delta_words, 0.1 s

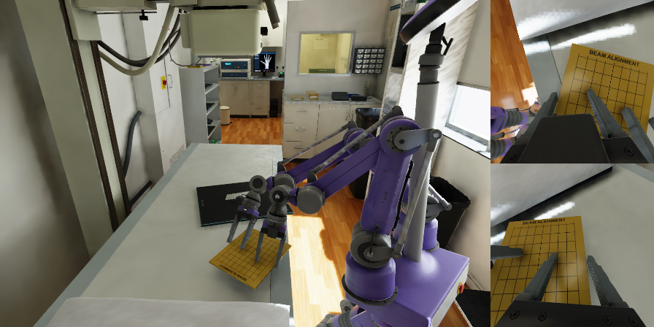R -42 687 850, -38 75 -55, -73 12 67, 59. L 69 690 754, -21 93 -29, -95 -12 30, 60. Camera 775, 0 39 92, 100 1 0

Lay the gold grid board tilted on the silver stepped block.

R right 9 up 6 away 44 tipnear 2 cw 4 tipright 1 close 3 L left 13 up 7 away 48 tipaway 2 cw 5 tipleft 1 close 4
